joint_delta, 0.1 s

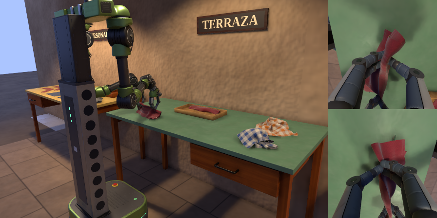R joints -28 -4 113 -18 -73 -153, 457 -58 877, 0 0 -100, -100 0 0, 0, tips 0 -6 143, 12 4 144, -12 6 146. L joints -23 -9 118 -18 -73 -153, 442 108 876, 0 1 -100, 100 8 0, 0, tips 0 16 143, 12 1 145, -12 -1 145. Torso joints 660. Base. Camera -742 -1417 1355, 67 70 -26, 72 -70 -4

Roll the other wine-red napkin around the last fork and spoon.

R502504489500508501500t500505498i500499500m500493497 L502501490500509501501t500494498i500506497m500503499 B500500500
